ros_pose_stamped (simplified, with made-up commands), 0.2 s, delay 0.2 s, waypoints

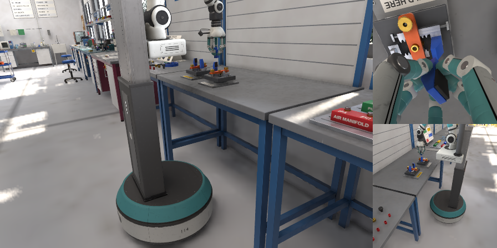R 430 38 1000, 0 1 -100, 90 44 0, 18, tips 0 -18 147, 15 -5 146, 9 13 146, -9 13 145, -15 -5 147. Base. Camera -394 -1323 1150, 37 86 -35, 91 -42 -6
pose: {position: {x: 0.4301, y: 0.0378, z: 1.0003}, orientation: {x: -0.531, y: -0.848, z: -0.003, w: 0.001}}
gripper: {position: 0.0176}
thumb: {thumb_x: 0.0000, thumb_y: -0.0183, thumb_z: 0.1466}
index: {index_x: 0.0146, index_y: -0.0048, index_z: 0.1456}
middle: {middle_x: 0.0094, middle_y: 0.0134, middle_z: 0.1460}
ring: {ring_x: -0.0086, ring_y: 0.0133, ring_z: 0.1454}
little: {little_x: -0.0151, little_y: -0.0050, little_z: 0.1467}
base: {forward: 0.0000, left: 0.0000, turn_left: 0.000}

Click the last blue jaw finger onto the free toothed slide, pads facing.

pose: {position: {x: 0.4260, y: -0.0422, z: 0.9560}, orientation: {x: -0.680, y: -0.733, z: 0.002, w: -0.001}}
gripper: {position: 0.0036}
thumb: {thumb_x: 0.0000, thumb_y: 0.0040, thumb_z: 0.1334}
index: {index_x: -0.0108, index_y: 0.0025, index_z: 0.1271}
middle: {middle_x: -0.0026, middle_y: -0.0116, middle_z: 0.1280}
ring: {ring_x: 0.0024, ring_y: -0.0105, ring_z: 0.1284}
little: {little_x: 0.0148, little_y: 0.0033, little_z: 0.1247}
base: {forward: 0.0003, left: 0.0001, turn_left: -0.001}
